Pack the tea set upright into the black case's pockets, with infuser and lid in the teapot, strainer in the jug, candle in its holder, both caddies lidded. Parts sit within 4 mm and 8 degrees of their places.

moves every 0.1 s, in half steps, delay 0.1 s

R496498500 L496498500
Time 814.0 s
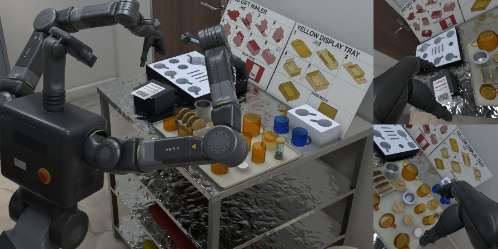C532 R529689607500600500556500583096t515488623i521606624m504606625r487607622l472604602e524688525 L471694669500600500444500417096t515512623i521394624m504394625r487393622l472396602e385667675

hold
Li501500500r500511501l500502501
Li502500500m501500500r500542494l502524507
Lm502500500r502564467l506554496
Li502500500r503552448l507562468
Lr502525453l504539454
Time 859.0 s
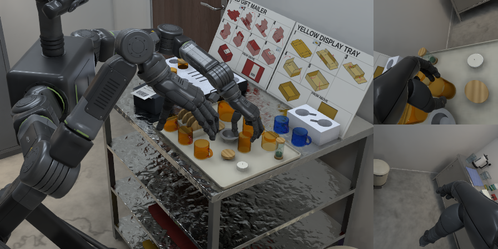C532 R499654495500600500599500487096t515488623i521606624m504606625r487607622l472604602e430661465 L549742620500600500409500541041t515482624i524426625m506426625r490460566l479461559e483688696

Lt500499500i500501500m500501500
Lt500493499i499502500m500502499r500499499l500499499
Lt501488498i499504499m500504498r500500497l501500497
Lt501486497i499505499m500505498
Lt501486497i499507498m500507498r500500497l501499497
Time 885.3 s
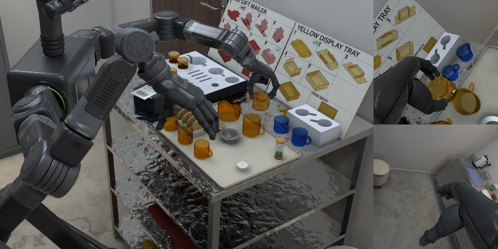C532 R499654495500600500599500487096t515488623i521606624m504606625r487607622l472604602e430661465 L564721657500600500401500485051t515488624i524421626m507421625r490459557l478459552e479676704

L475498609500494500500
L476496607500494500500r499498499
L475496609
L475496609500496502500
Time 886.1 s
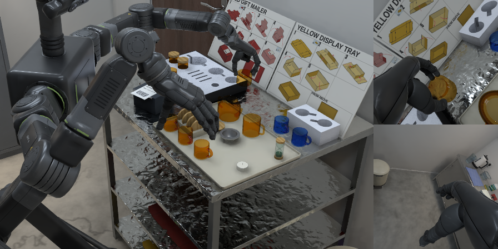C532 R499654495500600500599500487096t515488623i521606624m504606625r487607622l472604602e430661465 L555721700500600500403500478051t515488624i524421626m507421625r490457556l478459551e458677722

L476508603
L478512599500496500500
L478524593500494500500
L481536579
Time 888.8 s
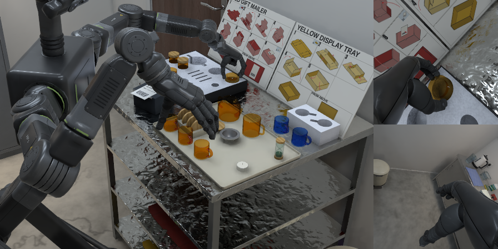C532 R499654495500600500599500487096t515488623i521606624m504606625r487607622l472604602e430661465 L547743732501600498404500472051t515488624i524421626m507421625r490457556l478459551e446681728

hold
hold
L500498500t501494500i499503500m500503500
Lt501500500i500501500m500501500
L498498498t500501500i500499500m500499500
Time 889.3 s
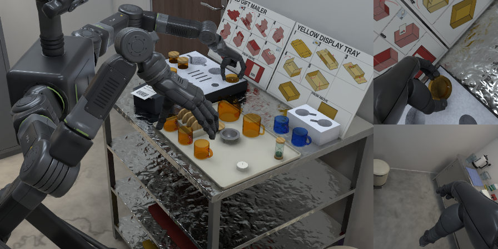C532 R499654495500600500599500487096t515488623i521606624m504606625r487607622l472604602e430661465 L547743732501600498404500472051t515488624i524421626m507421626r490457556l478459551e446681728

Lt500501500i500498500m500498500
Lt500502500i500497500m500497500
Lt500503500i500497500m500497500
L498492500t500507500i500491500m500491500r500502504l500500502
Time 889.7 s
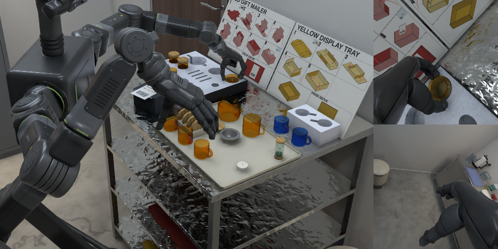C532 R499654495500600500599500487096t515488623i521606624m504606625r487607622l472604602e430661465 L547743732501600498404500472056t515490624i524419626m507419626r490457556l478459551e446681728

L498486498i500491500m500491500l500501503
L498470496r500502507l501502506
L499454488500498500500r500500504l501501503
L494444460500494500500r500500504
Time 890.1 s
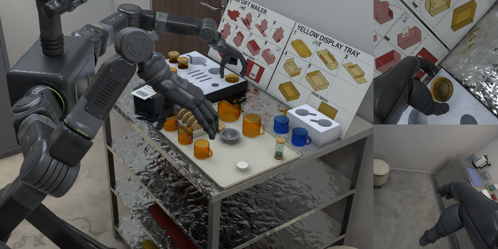C532 R499654495500600500599500487096t515488623i521606624m504606625r487607622l472604602e430661465 L547739731501600498404500472072t515496624i524410626m507410626r490459561l478460555e445680728

L489442429502490500500l500500502
L486452409502488500500r500500502
L486466399502486500500r500500502e516490495
L486482393500486502500l501500502
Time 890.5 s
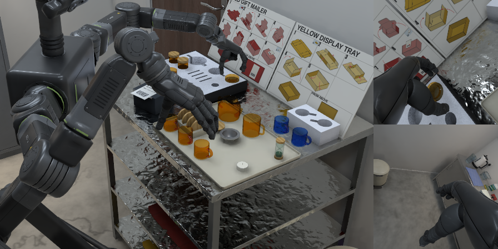C532 R499654495500600500599500487096t515488623i521606624m504606625r487607622l472604602e430661465 L545728713502600499407501464072t515497624i524410626m507409626r490459564l478461558e445678728

L485490391500486502500
L485496391500484502500r500501501
L485498389502484502500
L484504393502486502500
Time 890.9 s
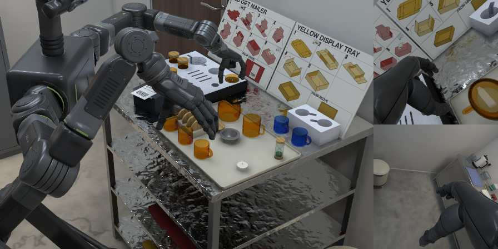C532 R499654495500600500599500487096t515488623i521606624m504606625r487607622l472604602e430661465 L542727690501600500412501453072t515497624i524410626m507409626r490460566l479461559e454679724

L484510399500486502500e558502464
L487520423500488502500
L492526454
L495520480
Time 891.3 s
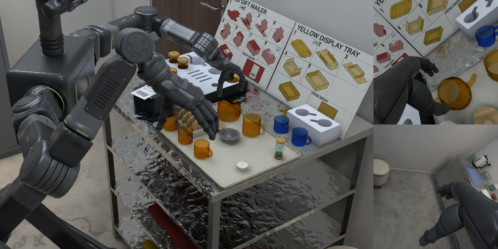C532 R499654494500600500599500487096t515488623i521606624m504606625r487607622l472604602e430661465 L540731674500600500416500446072t515497624i524410626m507409626r490460566l479461559e463680718

hold
hold
hold
hold
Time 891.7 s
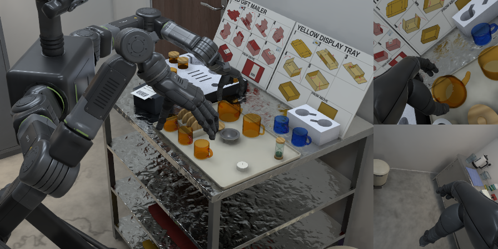C532 R499654495500600500599500487096t515488623i521606624m504606625r487607622l472604602e430661465 L540732673500600500415500447072t515497624i524410626m507409626r490460566l479461559e464680718

hold
L500500502500498500500
hold
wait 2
L498510500t500495500i499504500m500505500
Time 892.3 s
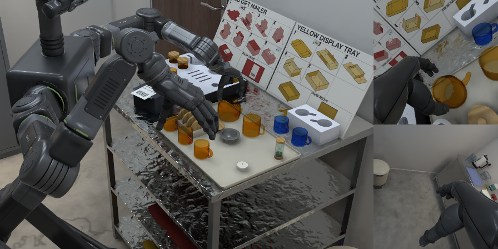C532 R499654495500600500599500487096t515488623i521606624m504606625r487607622l472604602e430661465 L540732673500600500416500446072t515497624i524410626m507409626r490460566l479461559e464680718

L498522500
L498520500t500495500m500505500
L500510500t500495500i500504500m500505500
L500504500t500496500i500504500m500505500
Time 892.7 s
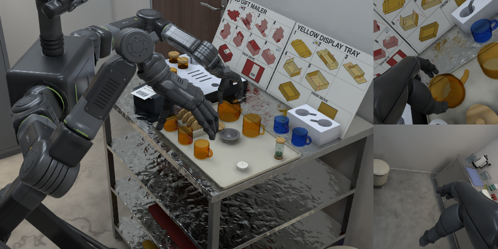C532 R499654495500600500599500487096t515488623i521606624m504606625r487607622l472604602e430661465 L540736673500600500416500446063t515492624i523413626m507414626r490460566l479461559e464682718

Lt500496500i500504500m500505500
Lt500501500i500504500m500506500
L498498502i500504500m500500499
Li500504500
Li500505500
Lt500491500i500503500m500505500r500500499
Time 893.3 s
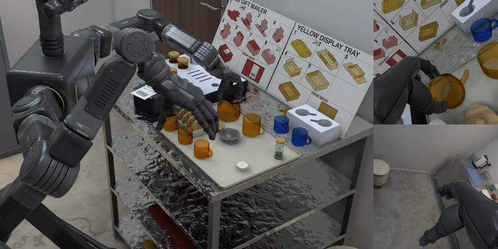C532 R499654495500600500599500487096t515488623i521606624m504606625r487607622l472604602e430661465 L540736673500600500416500446059t515492624i524420626m507418625r490460566l479461559e464682718

L498494500t501483499i500506499m500510499r500500497l500500498
L498476502t501475497i499509498m499512498
L498452506t501477497i499510498r500500497l501500497
L493426522t501477497i499512499m500512498r500500497
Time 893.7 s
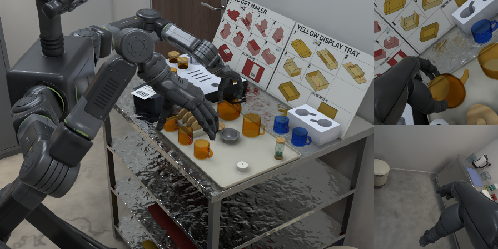C532 R499654495500600500599500487096t515488623i521606624m504606625r487607622l472604602e430661465 L540732674500600500416500446054t515490624i524420625m506420625r490460563l479460557e464681718

L488410542m500513497l501499498
L481416565r500500497l500500498
L476434585
L474456599500498500500m500512497r500499497l500500498
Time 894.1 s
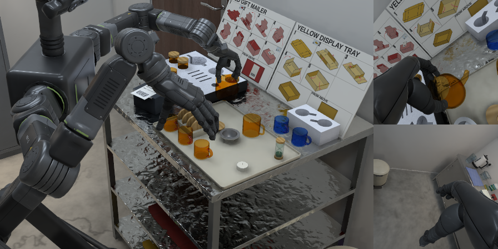C532 R499654495500600500599500487096t515488623i521606624m504606625r487607622l472604602e430661465 L537717684500600500416500446054t515490624i524421626m506420625r490460560l479460555e458677722

L474470605
L471482609
L472492607500498500500r500499498l500499498
L471496609
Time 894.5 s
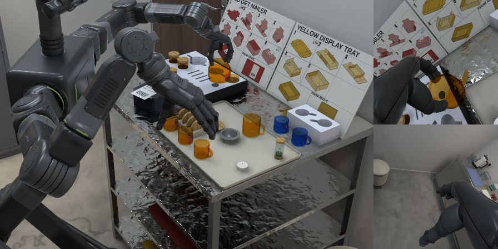C532 R499654495500600500599500487096t515488623i521606624m504606625r487607622l472604602e430661465 L531712706500600500416500445054t515490624i524421626m506420625r490459558l479460553e443676729

L471496609
L471498609r500499499l500499499
L471498609500498500500
L474496607e458502508
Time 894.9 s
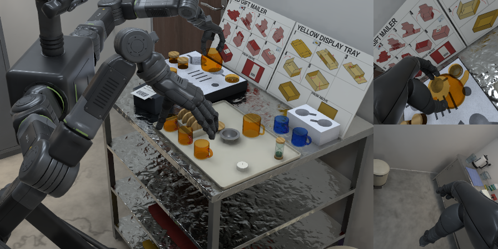C532 R499654495500600500599500487096t515488623i521606624m504606625r487607622l472604602e430661465 L525712730500600500417500444054t515490624i524421626m506420625r490458556l478459551e429675733

L474496607e464504506
L474498607e470504505
L472498605500498500500e478500501
L472500607e486502501
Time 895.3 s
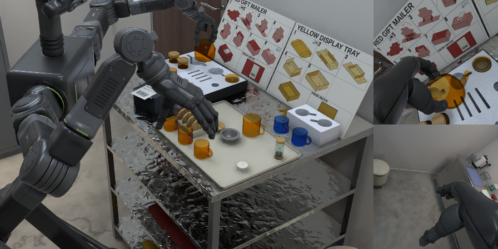C532 R499654495500600500599500487096t515488623i521606624m504606625r487607622l472604602e430661465 L518712755500600499417499444054t515490624i524421626m506420625r490458556l478458551e420675733

L474508601502498500500
L478526589
L481546573t502477497i498511498r500499499
L488552544
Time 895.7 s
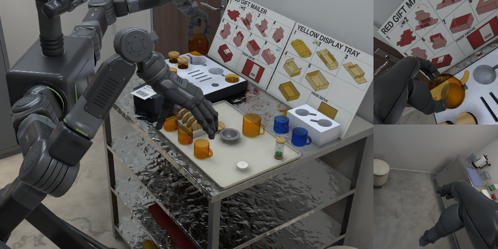C532 R499654495500600499599500487096t515488623i521606624m504606625r487607622l472604602e430661465 L513716773500600500418499443054t515490624i524421626m506420625r490458556l478458551e420676734

L495548516
L498528500
hold
hold
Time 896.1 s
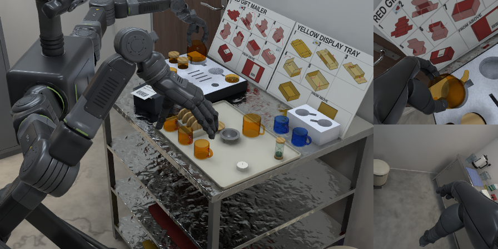C532 R499654495500600499599500487096t515488623i521606624m504606625r487607622l472604602e430661465 L512725777500600500418500443054t515490624i523421625m506421625r490457555l478458551e419676734

hold
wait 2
L502496496
L504496494
hold
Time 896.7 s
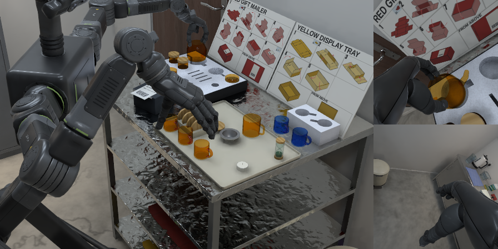C532 R499654495500600499599500487096t515488623i521606624m504606625r487607622l472604602e430661465 L512725777500600500418500443054t515490624i523421625m506421625r490457555l478458551e420676734

hold
hold
L502502498502496502500
L502510498504494502500
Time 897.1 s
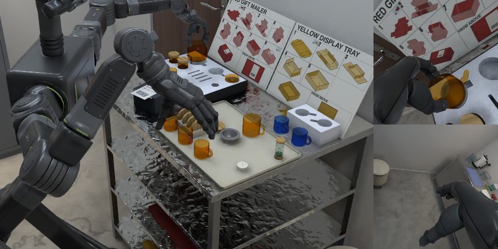C532 R499654495500600499599500487096t515488623i521606624m504606625r487607622l472604602e430661465 L512725777500600500418500443054t515490624i523421625m506421625r490457555l478458551e420676734

L502516496
L500522496
L500524496
L500524498
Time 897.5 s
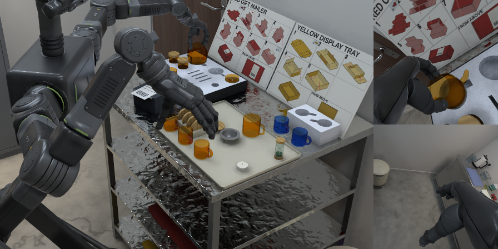C532 R499654495500600499599500487096t515488623i521606624m504606625r487607622l472604602e430661465 L512730777499600502420500441054t515490624i523421625m506421625r490457555l478458551e420676733

L500522498
L500522498
L500512498
hold
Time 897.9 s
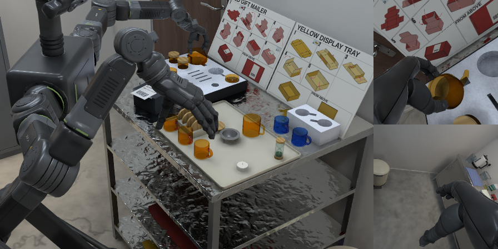C532 R499654495500600499599500487096t515488623i521606624m504606625r487607622l472604602e430661465 L512735777499600502419500441054t515490624i523421625m506421625r490457555l478458551e421676733

hold
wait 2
L500498498t501488499i499505499m500506498
Lt499500500i500501500m500501500
Lt500501500i500499500m500499500
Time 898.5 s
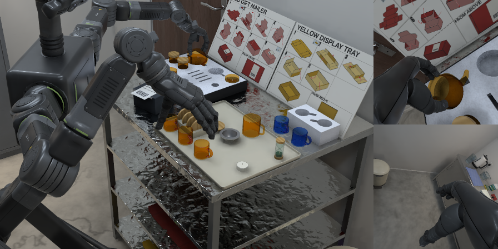C532 R499654495500600499599500487096t515488623i521606624m504606625r487607622l472604602e430661465 L512735777499600502419500441055t516490624i523420625m506420625r490457555l478458551e421676733

L500498498t500501500i500498500m500498500
Lt500501500i500498500m500498500
Lt500502500i500497500m500497500
Lt500508500i500491500m500491500r500502504l500501503
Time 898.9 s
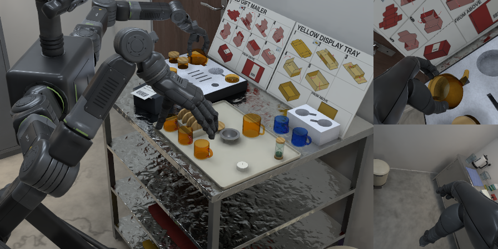C532 R499654495500600499599500487096t515488623i521606624m504606625r487607622l472604602e430661465 L512735777499600502419500441060t515493624i524418625m506418625r490457555l478458551e421676733

Lt500506500i500492500m500492500r500501503
L500492498t500502500r500502507l501502506
L502486494r500501504l501501503
L505476484l500500503
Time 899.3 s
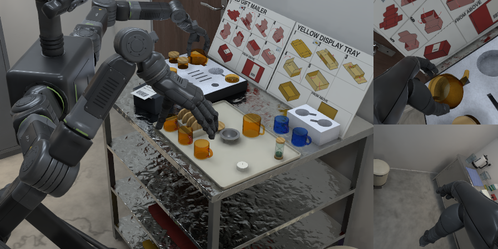C532 R499654495500600499599500487096t515488623i521606624m504606625r487607622l472604602e430661465 L512735777499600502419500441073t515498625i524410625m506410625r490459561l478460555e421676733

L509468466500502500500r500500502l500500502
L521470437500504500500
L530478409500506500500r500500502
L535486391500508502500r500500502l500500501
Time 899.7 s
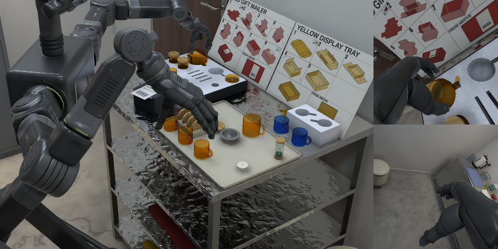C532 R499654495500600499599500487096t515488623i521606624m504606625r487607622l472604602e430661465 L516729768499600502418500442072t515497625i524410625m506410625r490459563l478460558e420675733

L535490391500508502500
L537496391500508500500r500500502
L537498391498508500500l501501501
L535498389498508500500
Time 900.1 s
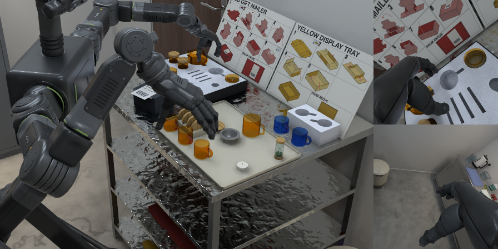C532 R499654495500600499599500487096t515488623i521606624m504606625r487607622l472604602e430661465 L524728745499600502415500447072t515497625i524410625m506410625r490459566l478460559e423675733

L535498389498508500500
L535498391500508500500
L537498391500508500500
L534498393500508500500e561502485
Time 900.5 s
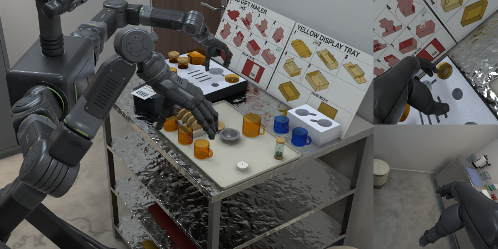C532 R499654495500600499599500487096t515488623i521606624m504606625r487607622l472604602e430661465 L532728719499600502412500453072t515497625i524410625m506410625r490459566l479461559e436677731

L535498389498508500500e565498481
L535498389498508500500e567500475
L535500391500508500500e569504471
L535498391500508500500e572502465
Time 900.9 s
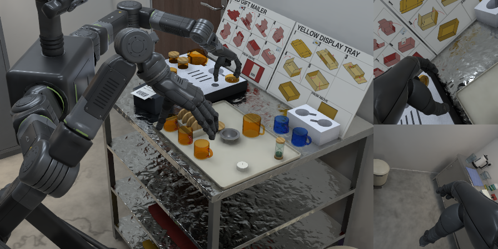C532 R499654495500600500599500487096t515488623i521606624m504606625r487607622l472604602e430661465 L540728696499600501409500458072t515497625i524410625m506410625r490459566l479461559e450677726

L535498391500508500500e574500459
L534498393498508500500e574500453
L534500393498508498500
L534500393500508498500
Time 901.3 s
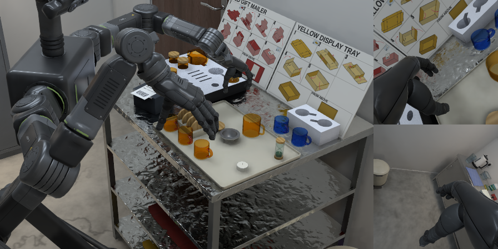C532 R499654495500600500599500487096t515488623i521606624m504606625r487607622l472604602e430661465 L548728673500600500407500463072t515497625i524410625m506410625r490459566l479461559e466678717

L532504393500508500500
L532512395498508500500
L530518399498508498500e557504434
L523526427e540508448
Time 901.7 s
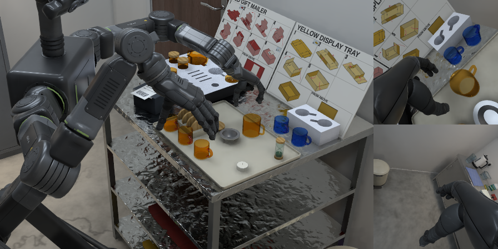C532 R499654495500600500599500487096t515488623i521606624m504606625r487607622l472604602e430661465 L556731651500600500405500469072t515497625i524410625m506410625r490459566l479461559e479679703

L514528455
L503520482500502500500
hold
L498500502
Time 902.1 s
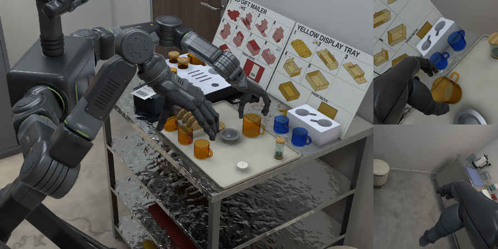C532 R499654495500600500599500487096t515488623i521606624m504606625r487607622l472604602e430661465 L558735645500600500405500470072t515497625i524410625m506410625r490459566l479461559e483681698

hold
hold
hold
L498498504
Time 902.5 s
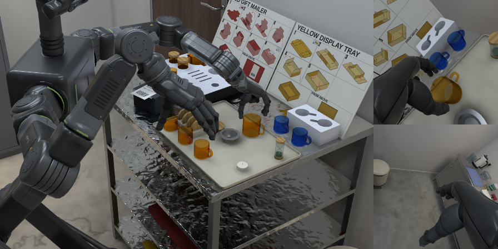C532 R499654495500600500599500487096t515488623i521606624m504606625r487607622l472604602e430661465 L558735645500600500405500470072t515497625i524410625m506410625r490459566l479461559e483681698

L496498504
L496498504
hold
hold
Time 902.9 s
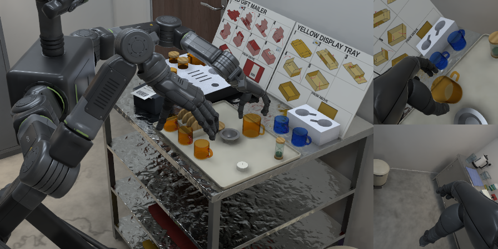C532 R499654495500600500599500487096t515488623i521606624m504606625r487607622l472604602e430661465 L558735645500600500405500470072t515497625i524410625m506410625r490459566l479461559e483681699

hold
L498514500t500496500i500505500m500505500
L496530500
L496528502t500496500i500505500m500505500
L498512502t500496500i500505500m500505500
